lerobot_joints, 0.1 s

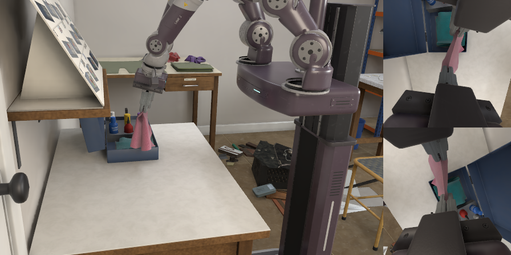R joints 6 21 37 101 -108 -17 26, 461 -169 189, 28 25 -93, 95 -22 23, 6. L joints -30 37 19 87 11 22 -84, 483 -71 208, 19 -19 -96, -95 21 -22, 2. Torso joints 793. Base. Camera 612 1099 574, -23 -91 -35, -97 23 3
{"right_j1.pos": 5.8, "right_j2.pos": 21.0, "right_j3.pos": 37.4, "right_j4.pos": 100.9, "right_j5.pos": -107.8, "right_j6.pos": -16.7, "right_j7.pos": 25.9, "right_grip.pos": 6, "left_j1.pos": -29.7, "left_j2.pos": 37.4, "left_j3.pos": 19.2, "left_j4.pos": 86.8, "left_j5.pos": 11.3, "left_j6.pos": 22.1, "left_j7.pos": -83.6, "left_grip.pos": 2, "t1.pos": 793.2, "forward.pos": 0.0, "left.pos": 0.0, "turn_left.pos": 0.0}

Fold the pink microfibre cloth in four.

{"right_j1.pos": 9.8, "right_j2.pos": 22.7, "right_j3.pos": 37.0, "right_j4.pos": 97.8, "right_j5.pos": -111.0, "right_j6.pos": -17.5, "right_j7.pos": 20.7, "right_grip.pos": 6, "left_j1.pos": -33.1, "left_j2.pos": 39.4, "left_j3.pos": 18.1, "left_j4.pos": 84.9, "left_j5.pos": 4.8, "left_j6.pos": 19.1, "left_j7.pos": -70.2, "left_grip.pos": 2, "t1.pos": 793.2, "forward.pos": -0.2, "left.pos": -0.1, "turn_left.pos": 0.0}
